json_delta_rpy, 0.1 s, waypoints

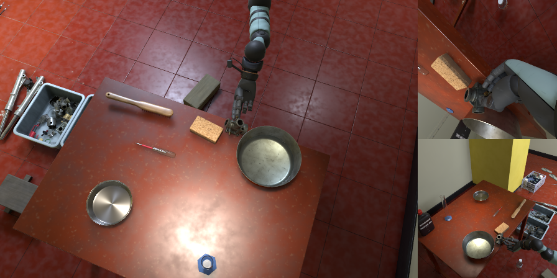R 510 75 42, 99 16 -3, -2 -7 -100, 21, tips 15 29 125, 22 65 125, 5 65 125, -11 40 66, -27 38 59. Base. Camera 1048 161 1087, -36 -13 -92, -35 94 1

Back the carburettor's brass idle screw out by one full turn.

{"arm": {"position": {"x": 2.4, "y": 0.8, "z": -0.5}, "rotation": {"roll": -0.7, "pitch": -0.1, "yaw": 0.2}, "grip": 0.22, "thumb": {"thumb_x": -0.1, "thumb_y": -0.2, "thumb_z": 0.0}, "index": {"index_x": 0.2, "index_y": -0.2, "index_z": -0.5}, "middle": {"middle_x": 0.0, "middle_y": 0.0, "middle_z": 0.3}, "ring": {"ring_x": -0.1, "ring_y": -0.1, "ring_z": -0.1}, "little": {"little_x": 0.0, "little_y": -0.4, "little_z": -0.2}}, "base": {"forward": -0.6, "left": 0.4, "turn_left": 0.0}}
